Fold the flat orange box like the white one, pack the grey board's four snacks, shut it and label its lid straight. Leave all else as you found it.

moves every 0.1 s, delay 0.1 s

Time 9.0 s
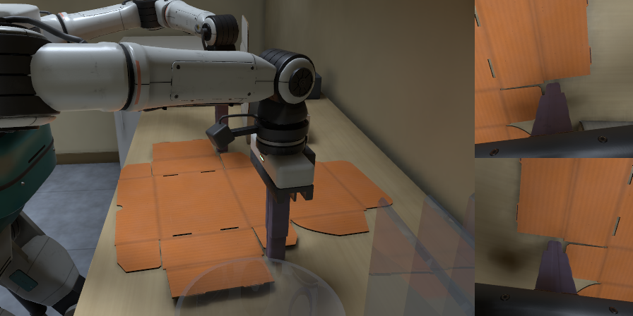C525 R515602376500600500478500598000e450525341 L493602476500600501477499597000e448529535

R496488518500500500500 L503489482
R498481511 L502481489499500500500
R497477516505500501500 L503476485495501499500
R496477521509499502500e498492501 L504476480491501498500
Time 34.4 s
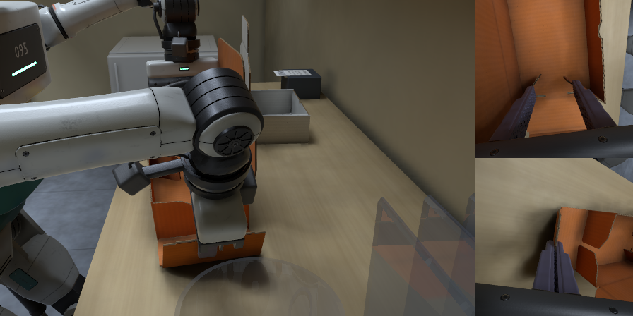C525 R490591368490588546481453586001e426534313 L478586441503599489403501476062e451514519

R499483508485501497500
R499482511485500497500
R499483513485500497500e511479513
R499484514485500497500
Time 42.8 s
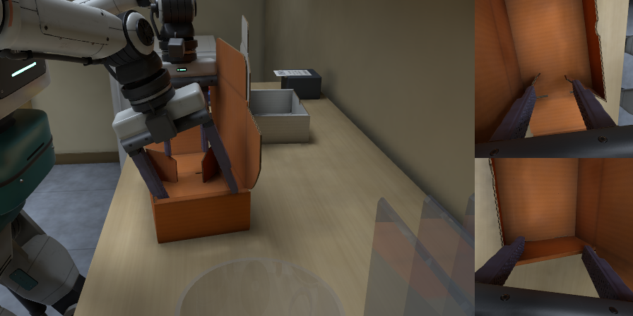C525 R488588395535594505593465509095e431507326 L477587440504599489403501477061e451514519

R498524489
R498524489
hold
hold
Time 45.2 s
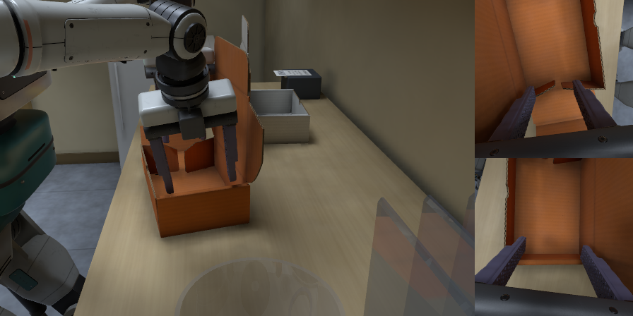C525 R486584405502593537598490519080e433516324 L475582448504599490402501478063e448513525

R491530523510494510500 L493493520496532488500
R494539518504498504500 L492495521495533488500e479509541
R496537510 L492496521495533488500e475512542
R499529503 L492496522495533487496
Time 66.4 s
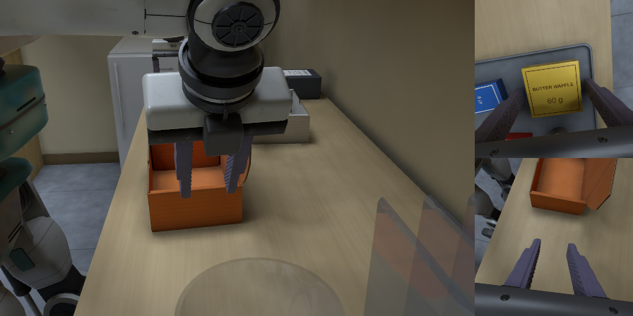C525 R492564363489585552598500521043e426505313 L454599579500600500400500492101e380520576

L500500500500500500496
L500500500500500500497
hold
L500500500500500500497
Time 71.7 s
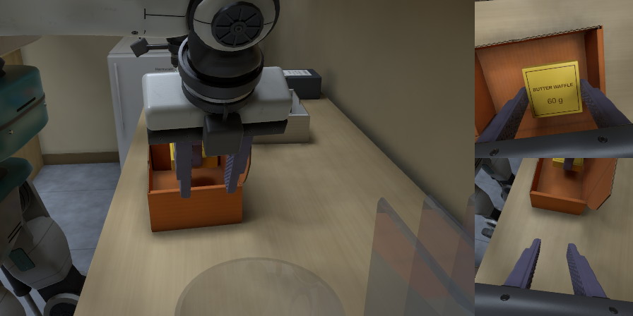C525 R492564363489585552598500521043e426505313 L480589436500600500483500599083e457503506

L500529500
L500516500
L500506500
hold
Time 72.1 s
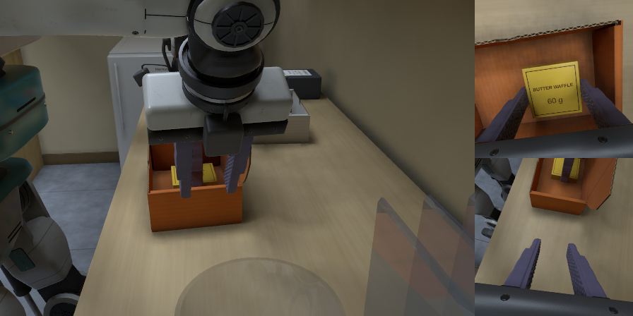C525 R492564363489585552598500521043e426505313 L480600436500600500482500598083e458510505

L500500500
L500500500500500500512
hold
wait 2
L500496500
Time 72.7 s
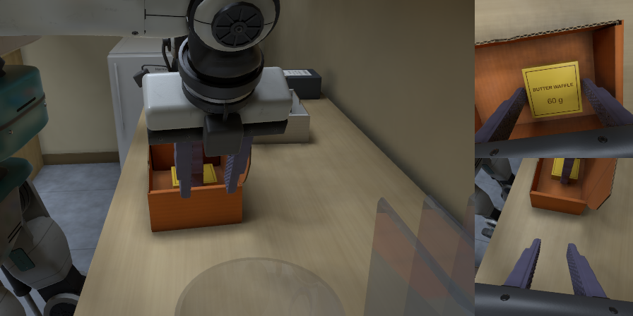C525 R492564363489585552598500521043e426505313 L480600436500600500482500598095e458510505

L500474500
L500450502e495470507
L497443509500498500500
L493451519500496500497
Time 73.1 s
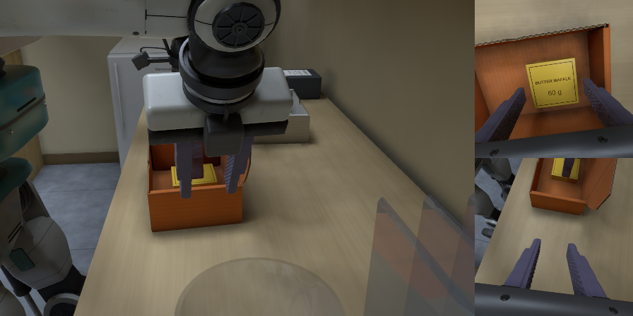C525 R492564363489585552598500521043e426505313 L480589437500600500482500598095e457504506

L488470537501494500500
L484487553501491500500
L482496560501489500500
L482497561501489501497e474495554
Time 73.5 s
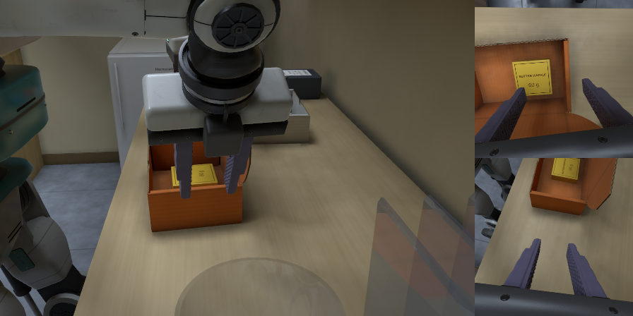C525 R492564363489585552598500521043e426505313 L476574451502600500473500596092e451495522

L484498561501489501500e470497551
L487498562501488500497e466501550
L492499563502487500500
L497499564502487500497
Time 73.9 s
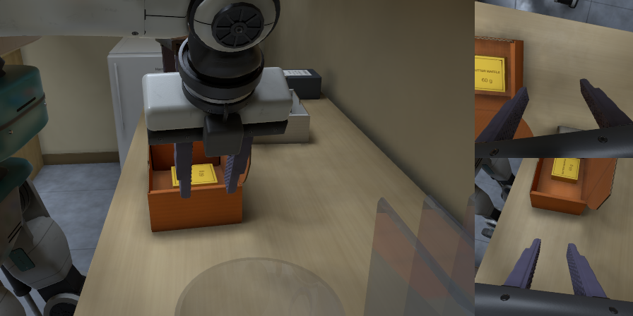C525 R492564363489585552598500521043e426505313 L469573478502600501457500590086e438494546

L501500564502487500500
L503500564502486500497
L504500563502486500500e463511526
L504500563502486499497e463511522
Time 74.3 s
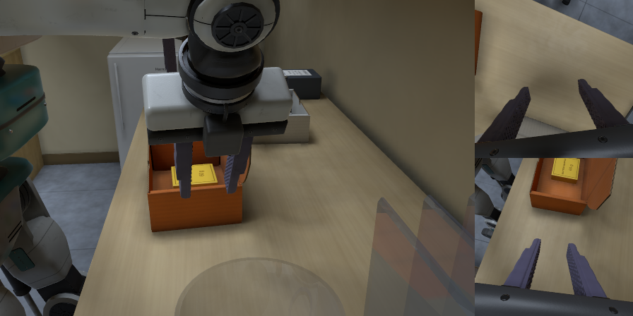C525 R492564363489585552598500521043e426505313 L468572505502600503440499580080e420500562

L504500563502486499500e465513519
L504499564502485499497e471514514
L504500564502485500500e474511511
L504500563502486500500
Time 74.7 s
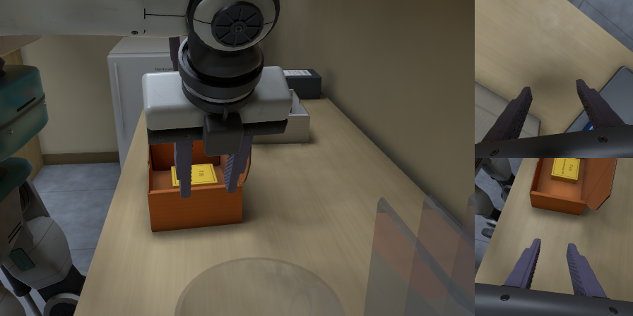C525 R492564363489585552598500521043e426505313 L470572533503600505424499565074e405505571

L505499563502486499500
L505499563502486499500
L504500563502486499500
L504500563502486499497
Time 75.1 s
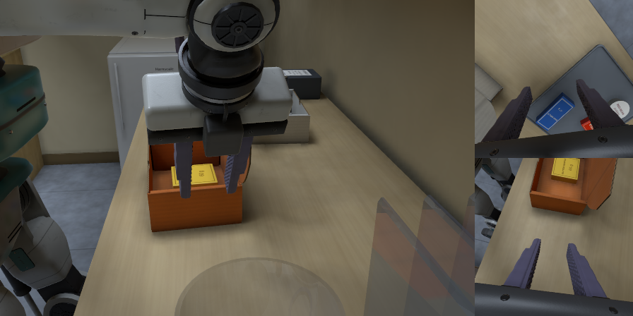C525 R492564363489585552598500521043e426505313 L471572560502600506412499547074e397510574

L505499564502486499500
L505499564502486499500
L506501563502486499500e513494496
L506506560502487499500e517493494
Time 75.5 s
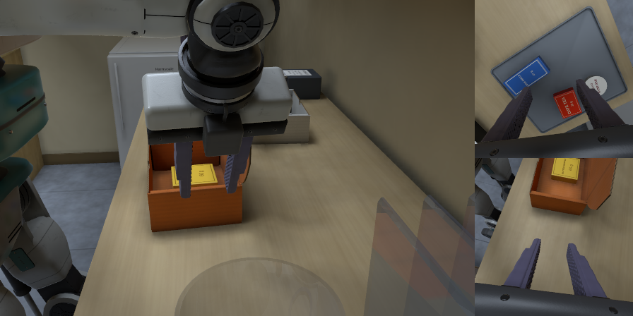C525 R492564363489585552598500521043e426505313 L472572585501600508405499530074e397510574

L505522549503489498500e519499496
L504537535503492499500
L503528518
L503510505
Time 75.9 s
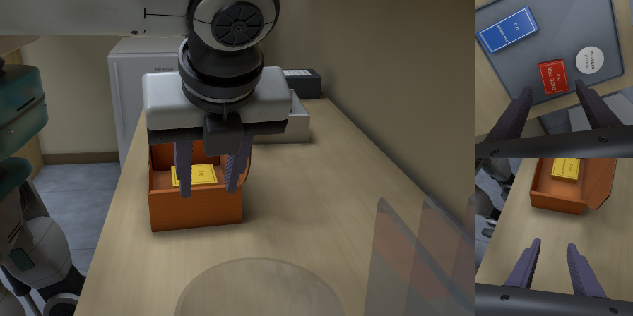C525 R492564363489585552598500521043e426505313 L473581609501600509401500511071e405510572

L502500500
hold
L501503500
L500513500500499500500
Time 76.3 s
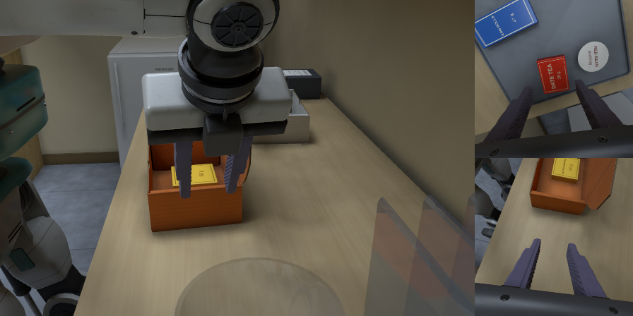C525 R492564363489585552598500521043e426505313 L474583611501599511401500511071e406511571

L500524499500498500500
L500530500500498500500
L500530500
L500523500500499499500
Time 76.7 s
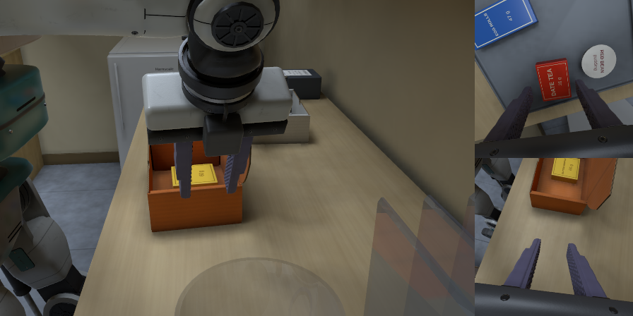C525 R492564363489585552598500521043e426505313 L474592611500599511400500508071e407513571

L500515499500499499497
L500507500
hold
L500500500500500500496
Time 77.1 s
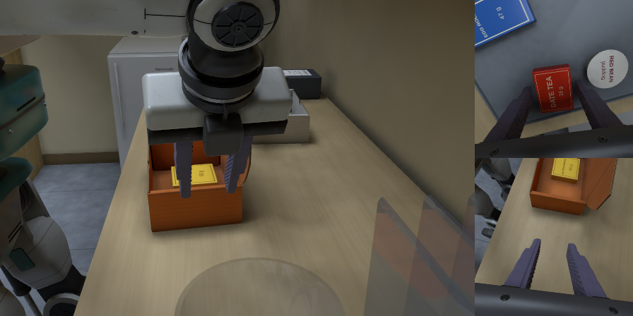C525 R492564363489585552598500521043e426505313 L474599610501599511400500507071e407515571

L500500500500500500497
hold
L500500500500500500497
hold
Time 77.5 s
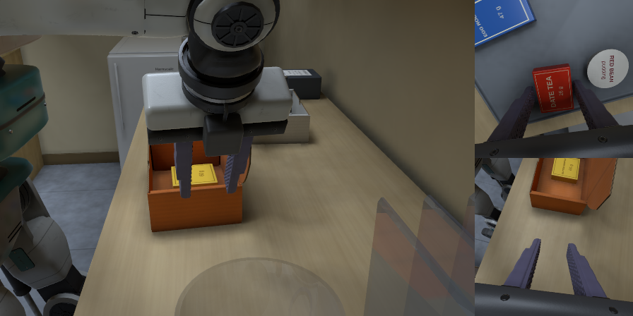C525 R492564363489585552598500521043e426505313 L474599611501599511400500507065e407515571

L500500500500500500497
hold
L500500500500500500497
hold
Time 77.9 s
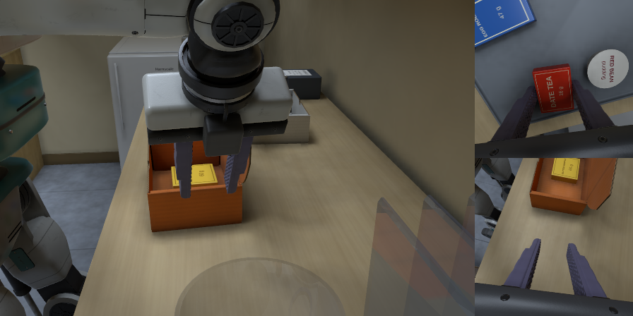C525 R492564363489585552598500521043e426505313 L474600611501599511400500507059e407515571

L500500500500500500497
hold
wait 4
L500496500
L500473499
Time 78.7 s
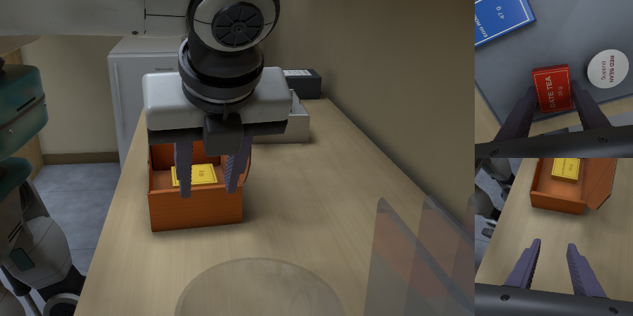C525 R492564363489585552598500521043e426505313 L474600611501599511400500507055e407515571

L500449496
L499442486
L498448474500499501500
L497465457500498501500
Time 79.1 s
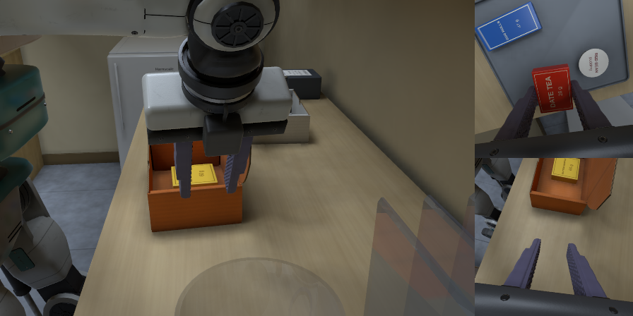C525 R492564363489585552598500521043e426505313 L474579606502599511400501507055e403511572

L496482444499497501500e485496503
L496493438499497500500
L496499435499497501500
L496502435499496501500
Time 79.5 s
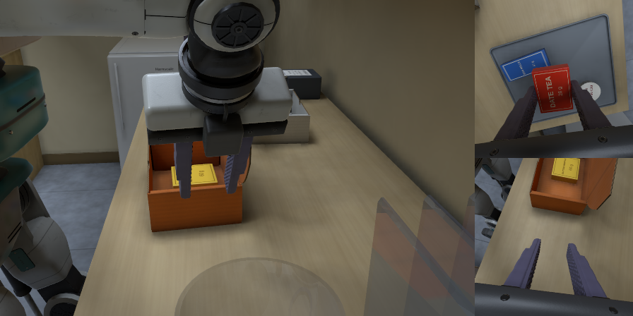C525 R492564363489585552598500521043e426505313 L473571586501599511400501504055e397510574

L496502435499496501500
L496502435499497500500
L496502434499497500500e515490495
L495503434499497501500e521486492
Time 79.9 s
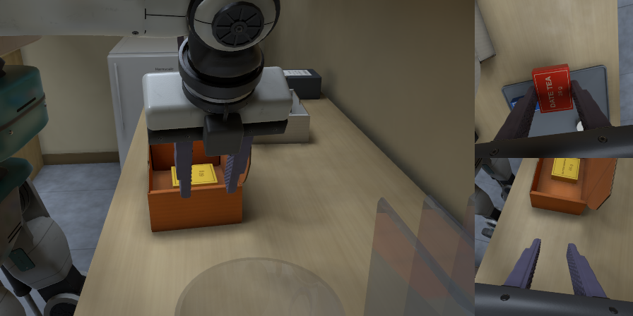C525 R492564363489585552598500521043e426505313 L471571555501599512400501498055e399509573

L496502434499497501500
L496502434498497501500
L495502434498497501500
L495502434499497500500e536484478
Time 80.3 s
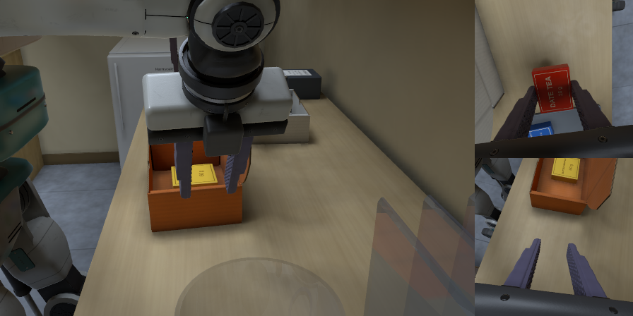C525 R492564363489585552598500521043e426505313 L470572527500599511400501493055e410503568

L495502435499497500500e538483473
L496502435499497501500e539485469
L496502435498497501500e540487462
L498502435499497500500
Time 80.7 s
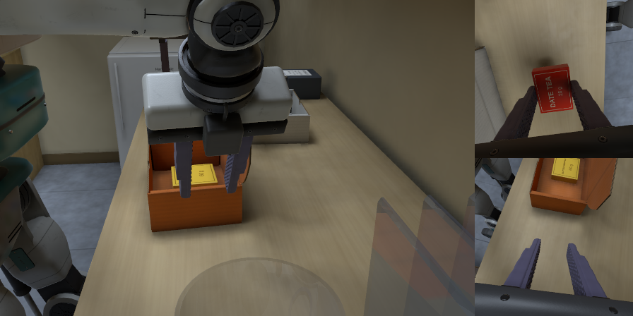C525 R492564363489585552598500521043e426505313 L468572500499599512401500489055e427496557

L500502435499497500500
L503502436
L506503436499499500500e530496447
L508503436499499500500e525497444
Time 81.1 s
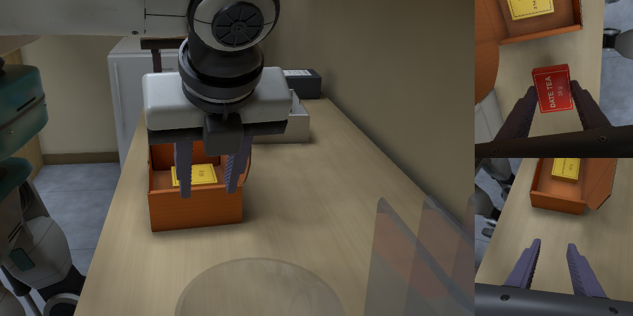C525 R492564363489585552598500521043e426505313 L469573472498599511401500485055e443492537

L510503437499499500500
L512503437499499500500
L512503438
L512503438499499499500
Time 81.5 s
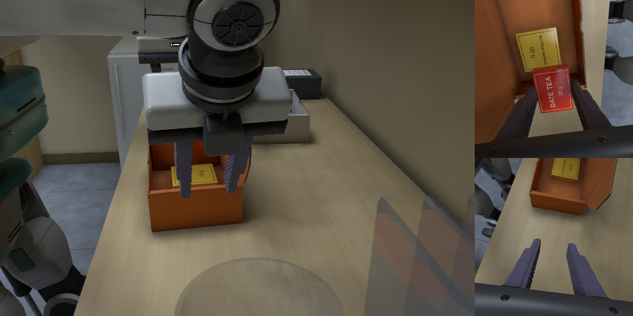C525 R492564363489585552598500521043e426505313 L473574444498599511401499484055e453493511

L513505438
L512511442
L510516451
L507512471499500499500
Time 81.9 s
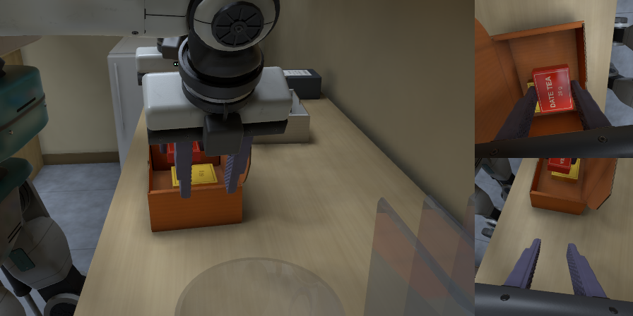C525 R492564363489585552598500521043e426505313 L478578419497599511402499483055e455499484

hold
hold
L501500501
hold
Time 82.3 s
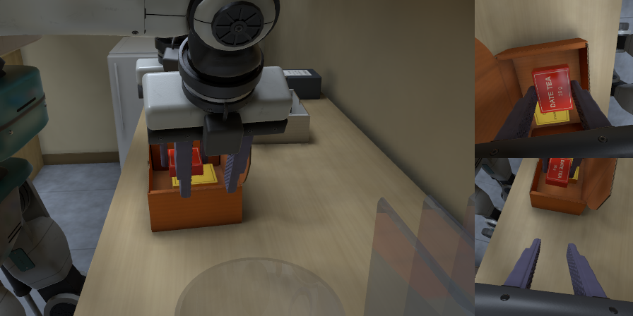C525 R492564363489585552598500521043e426505313 L479580414498599511402500482055e453502476

hold
L501517501
L501535501
L500543500500501500500
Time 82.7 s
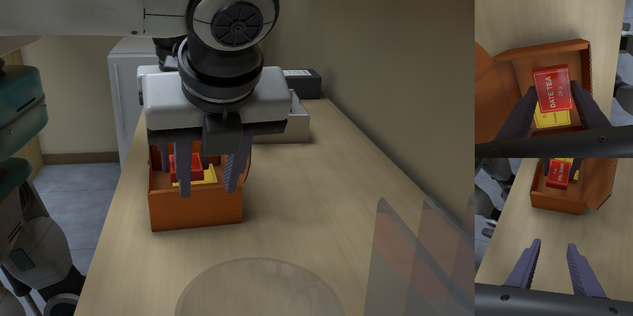C525 R492564363489585552598500521043e426505313 L479585414498599510402500483055e454503476

L500540500
L500528500
L501516500
L501507500
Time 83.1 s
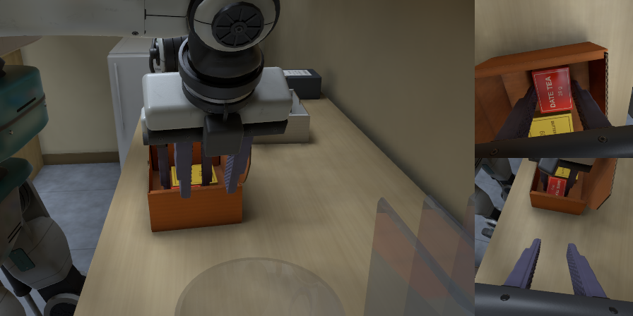C525 R492564363489585552598500521043e426505313 L479599414498599510401500483055e454512475

L500502500500500500512
hold
hold
hold
hold
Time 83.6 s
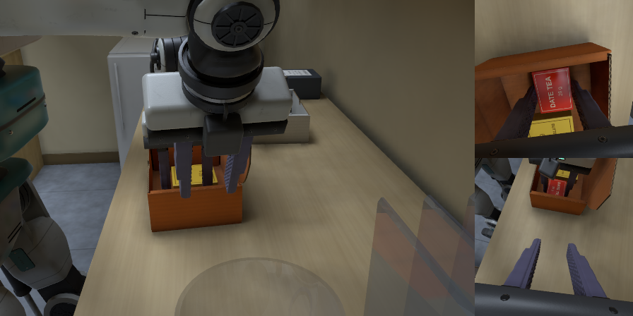C525 R492564363489585552598500521043e426505313 L479600414498599511401500483061e454513474

hold
L500495500
L500472500e499481503
L500448502e498467507
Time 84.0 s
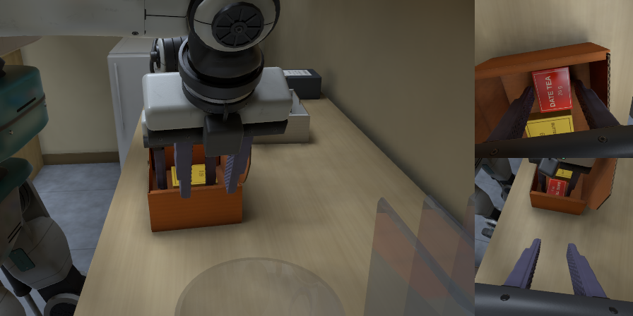C525 R492564363489585552598500521043e426505313 L479599414498599511401500483067e454513475

L498443511500502500500
L495453524501504500497
L493471543501506500500
L490488557502507500500
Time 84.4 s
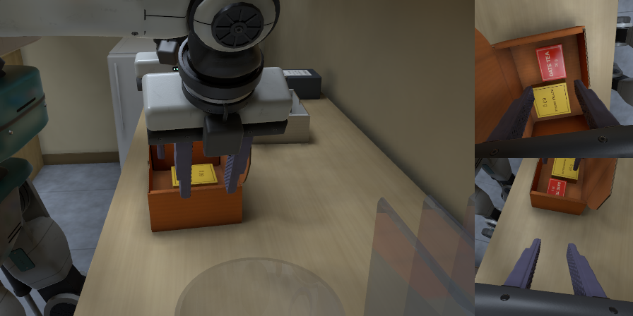C525 R492564363489585552598500521043e426505313 L478576421500599511401501488067e454499482

L489496564502508500500
L489497566502509500497
L488498566503509499500
L488498566503509499500e484493557
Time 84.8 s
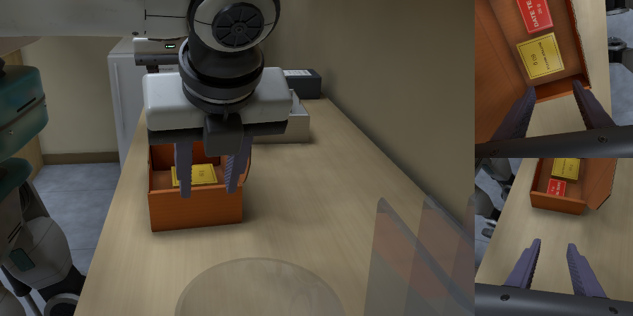C525 R492564363489585552598500521043e426505313 L473574449503599512400503500061e453493508

L491498566503510500500e479494557
L494498566503512500500
L498498566504514499500
L503499566504517498500
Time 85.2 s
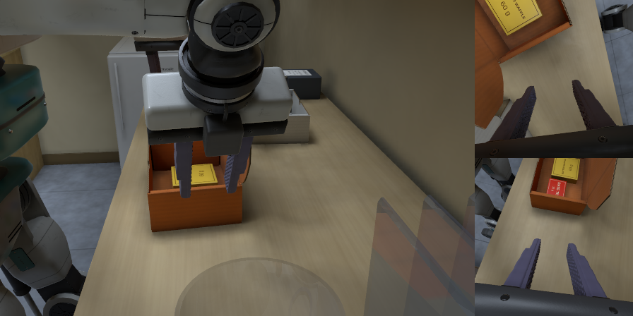C525 R492564363489585552598500521043e426505313 L470573477508599515402505517061e444490534

L508499566504519498500
L511499566505521498500e459511544
L513500565506522498500e457512539
L514499564505522497500e455516534
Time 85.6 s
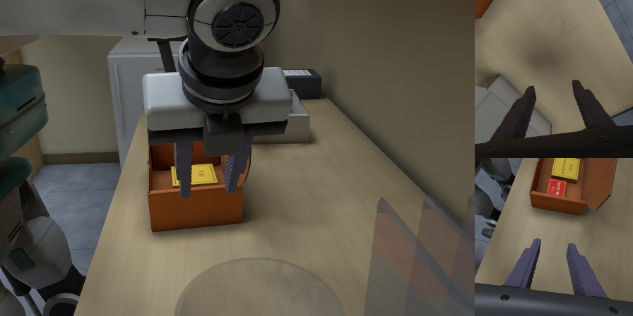C525 R492564363489585552598500521043e426505313 L473572505516597517411507546061e427495556

L514499565505522497500
L514499565505523497500
L515499565505523497500
L515499565505522497500
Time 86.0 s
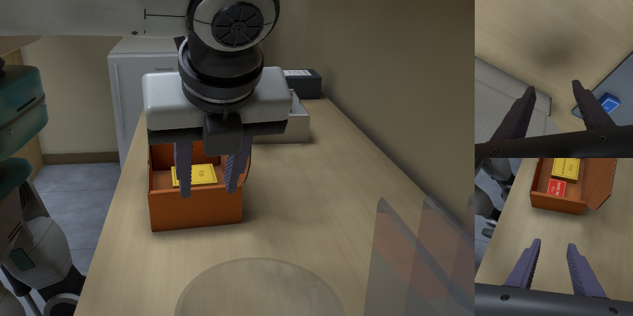C525 R492564363489585552598500521043e426505313 L479571533526595515432507573061e406504570

L514499565506522497500
L514499564506523497500
L514500564505523497500
L514505562505521497500
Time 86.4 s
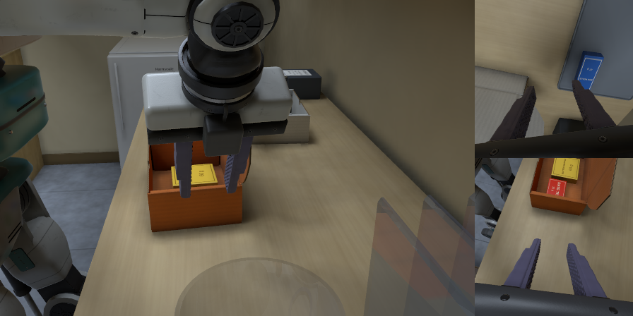C525 R492564363489585552598500521043e426505313 L485571561535593511461504592061e391513575

L511522550504517497500
L508537535503513498500
L505529519502507499500
hold
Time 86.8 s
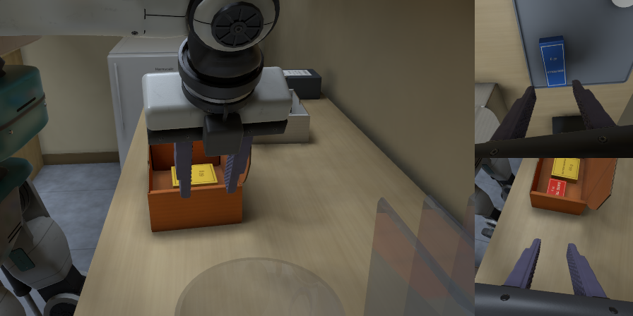C525 R492564363489585552598500521043e426505313 L489582581539592506483501599061e387516575

L501501499501500499500
L500500499
hold
L500503500
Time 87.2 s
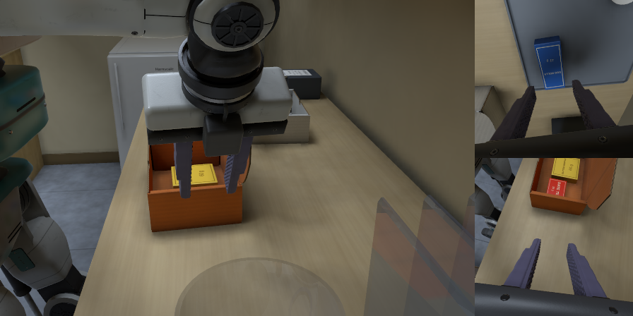C525 R492564363489585552598500521043e426505313 L489582581540591507484500599061e387516575

L500513499
L499524499
L500530500
L500529500
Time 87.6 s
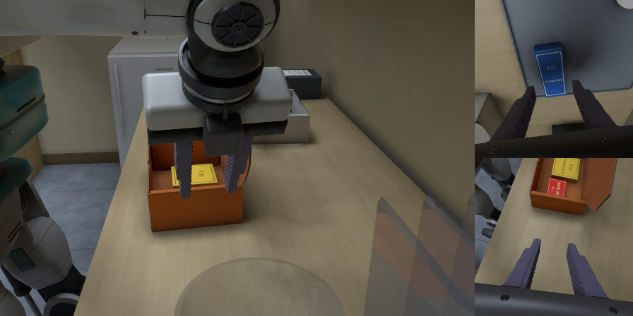C525 R492564363489585552598500521043e426505313 L489589581540591507483500599061e387517575

L500523499
L500516500500500500497
L500508500
hold
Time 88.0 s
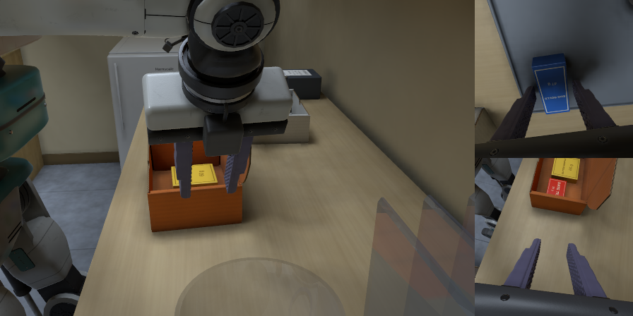C525 R492564363489585552598500521043e426505313 L489599581540591507483500599061e389517575

hold
L500500500500500500497
hold
L500500500500500500497
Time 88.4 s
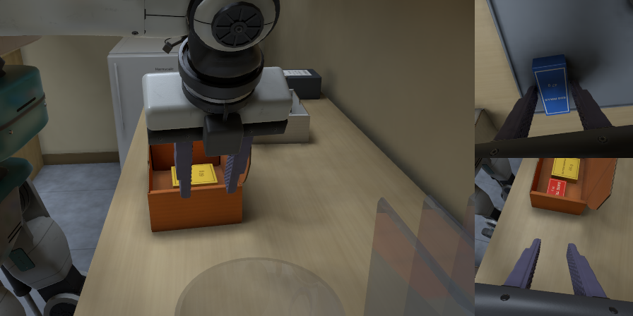C525 R492564363489585552598500521043e426505313 L489599581540591507483500599056e389517575

hold
L500500500500500500497
hold
L500500500500500500497
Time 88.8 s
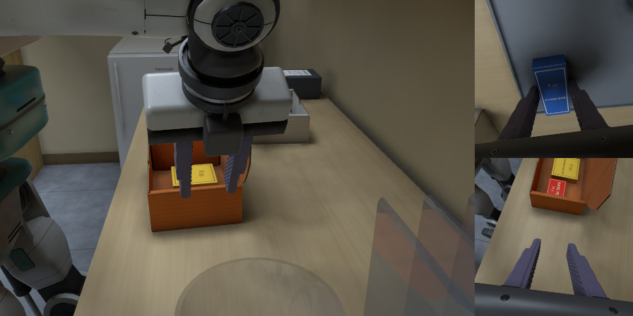C525 R492564363489585552598500521043e426505313 L489599581540591507483500599050e389517575

hold
L500500500500500500497
hold
L500500500500500500497
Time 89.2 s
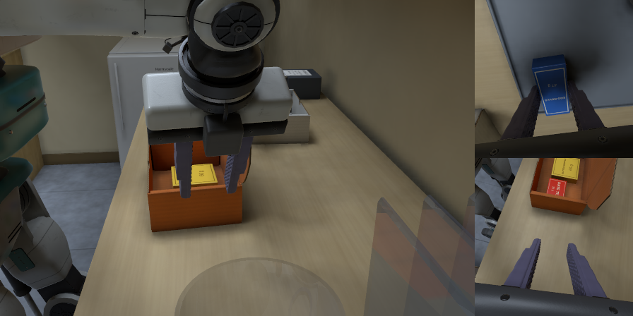C525 R492564363489585552598500521043e426505313 L489599581540591507483500599045e389517575

hold
L500495500
L500472499
L499448497
L496440486
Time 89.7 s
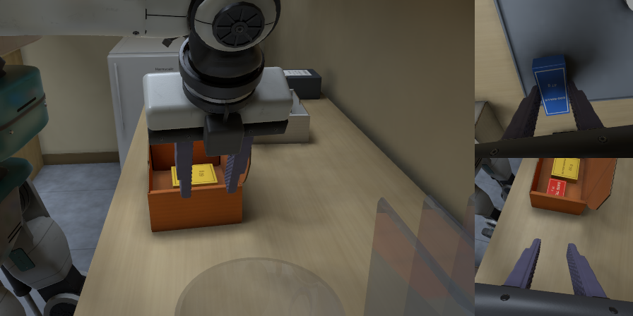C525 R492564363489585552598500521043e426505313 L489591581540591507483500599044e388517575

L492447472
L487466457
L483484444
L482495438
